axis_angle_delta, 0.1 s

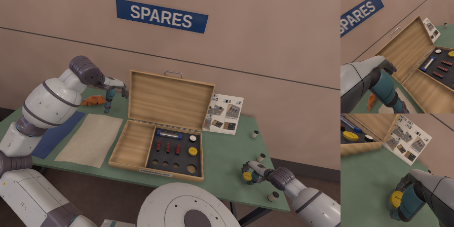R 597 -435 43, 1 0 -100, 99 13 1, 51, tips 22 20 153, 30 91 155, 6 91 154. L 680 378 382, 1 0 -100, -94 33 -1, 119, tips 21 14 152, 30 -130 154, 6 -130 154. Base. Camera 62 102 928, 74 0 -67, 11 -98 13

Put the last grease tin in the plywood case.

right position: 0.0 0.1 1.2; gripper: 3.6; thumb: 0.1 1.2 -0.2; index: 0.0 -0.7 -0.1; middle: 0.0 -0.4 -0.1
left position: 0.0 0.0 0.0; thumb: 0.0 0.0 0.0
base: 0.0 0.0 0.0
